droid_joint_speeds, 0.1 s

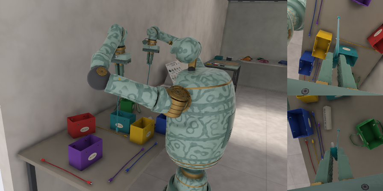R joints 144 51 -111 83 -105 132 71, 475 -322 432, -1 15 -99, 100 7 0, 11. L joints 118 39 -65 105 -119 145 113, 397 157 432, 0 -16 -99, 100 6 -1, 11. Torso joints 304. Base. Camera -208 1049 688, 44 -84 -31, -88 -48 6

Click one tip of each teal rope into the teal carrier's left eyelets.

[0.00, 0.00, 0.00, 0.00, 0.00, 0.00, 0.00, 1.00, 0.00, 0.00, 0.00, 0.00, 0.00, 0.00, 0.00, 1.00, 0.000, 0.000, 0.000, 0.00]
